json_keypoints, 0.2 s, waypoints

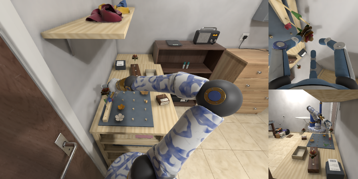R 541 -110 1062, 83 16 -53, 53 9 85, 50, tips 0 -45 148, 23 13 146, -23 13 146. Base. Camera 6 98 1505, 60 -48 -65, -62 -78 0
{"arm": {"points": [441.6, -129.0, 1125.8, 523.0, -112.8, 1032.4, 559.6, -106.9, 1091.3], "thumb": [0.0, -44.7, 148.1], "index": [23.4, 13.4, 146.3], "middle": [-23.1, 13.4, 146.1]}, "base": [0.0, 0.0, 0.000]}

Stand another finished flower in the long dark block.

{"arm": {"points": [441.6, -129.0, 1125.8, 520.0, -113.3, 1027.5, 562.7, -106.4, 1096.1], "thumb": [0.0, -64.2, 146.9], "index": [23.7, 13.8, 146.1], "middle": [-23.3, 13.9, 146.0]}, "base": [0.0, -0.1, 0.000]}
